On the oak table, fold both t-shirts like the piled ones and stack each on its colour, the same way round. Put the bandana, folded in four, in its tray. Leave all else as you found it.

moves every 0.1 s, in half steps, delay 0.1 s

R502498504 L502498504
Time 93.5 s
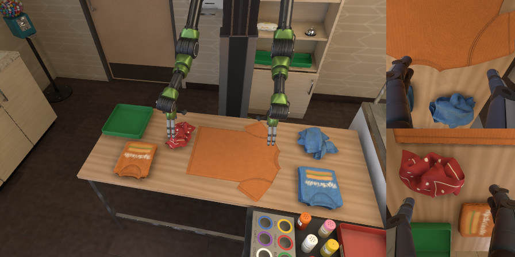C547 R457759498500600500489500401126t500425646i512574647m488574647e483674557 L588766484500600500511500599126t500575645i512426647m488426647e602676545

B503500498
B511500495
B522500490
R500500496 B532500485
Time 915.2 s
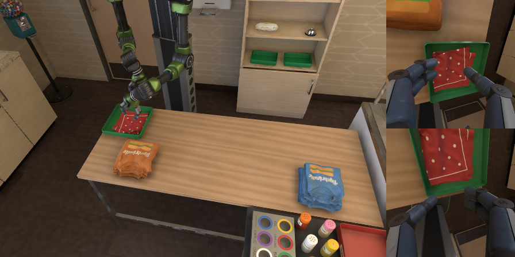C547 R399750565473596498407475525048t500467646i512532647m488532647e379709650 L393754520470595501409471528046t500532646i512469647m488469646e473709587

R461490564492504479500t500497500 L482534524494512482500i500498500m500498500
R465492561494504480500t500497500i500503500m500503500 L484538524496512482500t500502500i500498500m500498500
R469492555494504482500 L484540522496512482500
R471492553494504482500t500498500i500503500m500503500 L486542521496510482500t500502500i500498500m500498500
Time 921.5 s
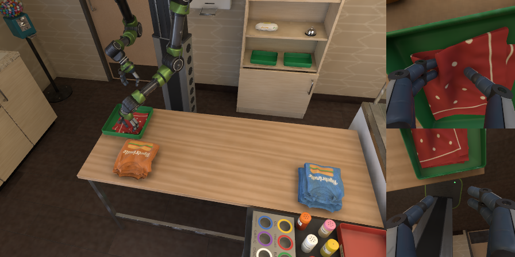C547 R386747585498600492405501531059t500461646i512538647m488538647e386703680 L384792531502600499412502547044t500532645i512471646m488470646e459706577

L502480502
L502472500
L502468502t500509501i500489501m500491501
L502464500t500517501i500482501m500483501
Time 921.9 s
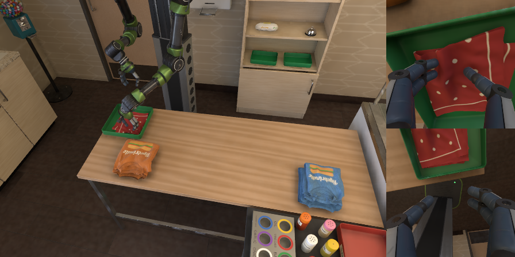C547 R386747585498600492405501531059t500461646i512538647m488538647e386703680 L384789531503600499412503547044t500532645i512471646m488469646e460706578

L502462500t500515500
L502458498498498502500t500504500i500496500m500497500
L504456496t500503500i500496500m500497500
L505452493498496504500t500501500i500498500m500499500
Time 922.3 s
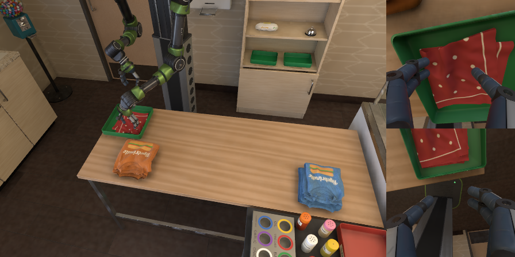C547 R386747585498600492405501531059t500461646i512538647m488538647e386703680 L384782531502600498411502546072t500546646i512456647m488456647e462707579

L507448489501494508500t500504500i500495500m500495500
L509446485499492510500t500502500i500499500m500498500
L513442483499490512500t500504500i500497500m500496500
L514440479499490514500t500502500m500498500
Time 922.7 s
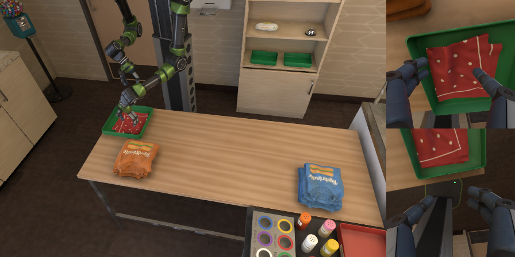C547 R386747585498600492405501531059t500461646i512538647m488538647e386703680 L385774528497600498410498543079t500549646i512452647m488452647e465708581

L516436475499488514500t500504500i500496500m500496500
L516432473499488516500t500502500i500498500m500498500
L517430470500486518500t500503500i500496500m500496500
L517426468502484520500
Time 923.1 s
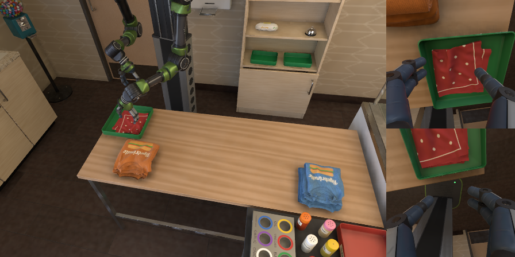C547 R386747585498600492405501531059t500461646i512538647m488538647e386703680 L387764524489599497408490537086t500552646i512449647m488449647e468708583

L516438475501486516500
L511460485
hold
hold
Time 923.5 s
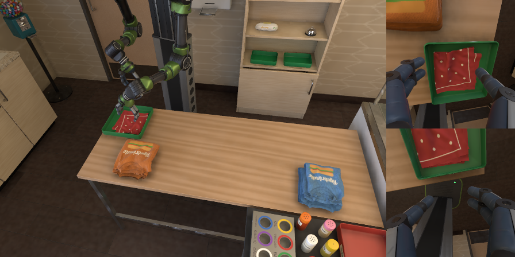C547 R387747585498600492405501531059t500461646i512538647m488538647e386703680 L389756521482598497406484531089t500553646i512447647m488447647e470708584

hold
hold
R495492494494500503500t500495500i500504500m500504500 L518486502490500503500t500503500i500498500m500498500
R489484489486502505500t500496500 L536472503478498504500t500505500i500495500m500495500
R482478483483502508500t500492500i500508500m500508500 L551460504470498507500
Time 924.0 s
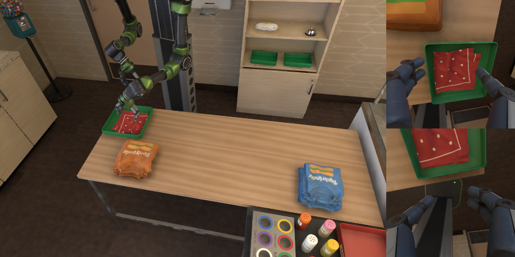C547 R386747585498600491405501531061t500460646i512538647m488538647e386703680 L389755521482598496406484531090t500554646i512447647m488447647e470709584

R480476484481504510500t500497500i500504500m500504500 L557456505468498507500t500505499i500495499m500495499
R478476482481504510500t500492500i500508500m500508500 L557456505466498507500
R478476480479504510500t500496500i500504500m500504500 L556456503466496505500t500505500i500495500m500495500
R478474478479504510500t500491500i500509500m500509500 L556456503466496505500
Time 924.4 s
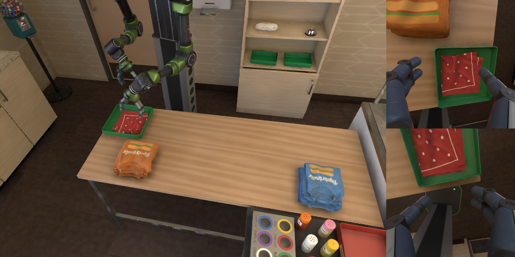C547 R383743582493598482406499533074t500454646i512545647m488545647e387702681 L397749521478596480407485533102t500560645i512441647m488441647e478709594

R478476480479504510500t500496500i500504500m500504500 L556456503466496505500t500503500i500497500m500497500
R478474480481504510500t500491500i500509500m500509500 L556458503466496507500t500503500i500498500m500497500
R478476480481504510500t500496500i500504500m500505500 L556458503466496507500t500505500i500496500m500496500
R478476480481504510500t500491500i500509500m500509500 L556456503466498507500t500504500m500496500
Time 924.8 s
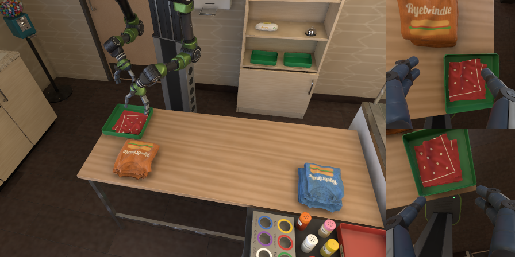C547 R379739578487595470406498535093t500444646i512554647m488554647e389701684 L407741520475589461406488533112t500565646i512436647m488436647e487708607

R478476480479504510500t500496500i500505500m500505500 L556456503466498505500t500504500i500496500m500496500
R478476480479504510500t500491500i500509500m500509500 L556458501466498505500i500497500m500497500
R478476480479504510500t500495500i500505500m500505500 L556458503466496507500t500504500i500496500m500496500
R478476478479502510500t500491500i500509500m500508500 L556458501466496507500i500497500
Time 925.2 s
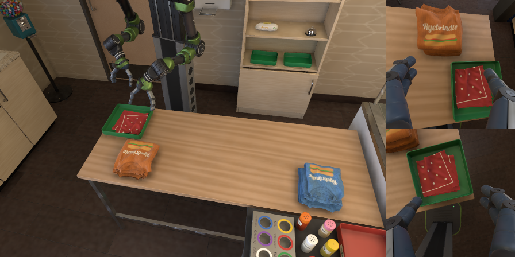C547 R375735574481590460407497537111t500436646i512563647m488563647e390700685 L416734520473579445406491534122t500570645i512431647m488431647e493704619

R478476480479502510500t500495500i500505500m500505500 L556458503466496507500t500504500i500496500m500497500
R478474480479502508500t500492500i500508500m500508500 L556458501466496507500t500503500i500497500m500497500
R480476480481504508500 L554460501468496505500
R485482485 L540470500476498504500
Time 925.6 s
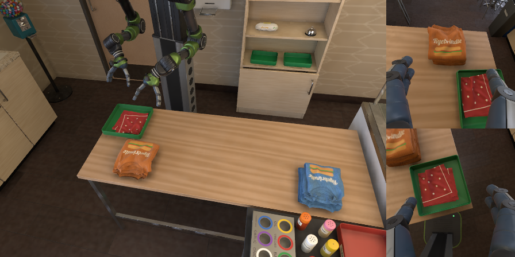C547 R372732571477585452408497539126t500428646i512571647m488571647e391699686 L423728520471568433406493534126t500574645i512426646m488427647e495701628

R491490493492502505500
R496496496
hold
hold
